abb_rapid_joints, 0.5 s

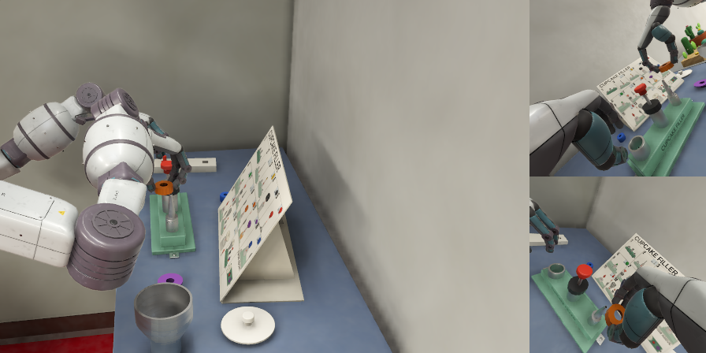R joints 81 21 -76 112 37 -91 70, 622 125 207, -1 0 -100, 98 22 -1, 39, tips 21 27 153, 34 86 155, 9 88 154. L joints 17 30 21 108 73 -71 -40, 632 410 158, 37 -26 -89, -73 51 -46, 37, tips 21 -29 153, 34 -86 155, 9 -86 155. Torso joints 540. Base. Camera 442 -1226 914, 29 84 -45, 95 -31 3
T_ROB_R: MoveAbsJ [80.8,21.1,-76.3,112.1,37.4,-90.7,69.8], vmax, fine, tool0;
T_ROB_R: g_MoveTo 39.0;
T_ROB_R: Set_thumb [21.0,27.2,153.1];
T_ROB_R: Set_index [34.2,85.6,154.5];
T_ROB_R: Set_middle [9.1,87.6,154.2];
T_ROB_L: MoveAbsJ [17.1,29.8,21.4,108.2,72.7,-70.6,-40.3], vmax, fine, tool0;
T_ROB_L: g_MoveTo 36.5;
T_ROB_L: Set_thumb [20.8,-29.2,153.3];
T_ROB_L: Set_index [33.8,-86.4,155.1];
T_ROB_L: Set_middle [9.1,-85.9,154.5];
Set_torso [540.4];
Set_base [0.0,0.0,0.0];

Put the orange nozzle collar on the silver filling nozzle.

T_ROB_R: MoveAbsJ [80.3,18.9,-77.0,107.3,36.3,-86.4,66.9], vmax, fine, tool0;
T_ROB_R: g_MoveTo 24.3;
T_ROB_R: Set_thumb [21.8,48.1,148.1];
T_ROB_R: Set_index [32.1,75.4,151.7];
T_ROB_R: Set_middle [8.7,77.0,150.7];
T_ROB_L: MoveAbsJ [17.1,29.7,21.4,108.1,72.8,-70.6,-40.4], vmax, fine, tool0;
T_ROB_L: Set_thumb [20.9,-28.6,153.3];
Set_base [0.1,0.0,0.0];
